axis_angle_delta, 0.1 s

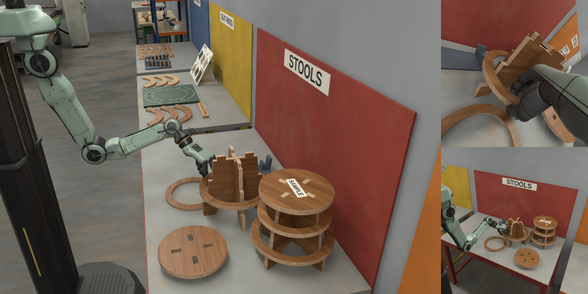R 666 -36 130, 15 -10 -98, 76 -63 18, 24, tips 20 35 148, 31 78 150, 8 78 151, -13 51 67. Base. Camera 636 -1380 976, 6 88 -46, 100 -7 -2

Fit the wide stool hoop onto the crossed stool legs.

position: -0.1 0.0 -1.9; rotation: -0.37 -0.92 0.14 0.8; gripper: 0.9; thumb: 0.3 2.5 -0.8; index: -0.2 -1.5 -0.5; middle: -0.1 -1.6 -0.8; ring: 0.0 0.0 0.0
base: 0.0 0.0 0.0
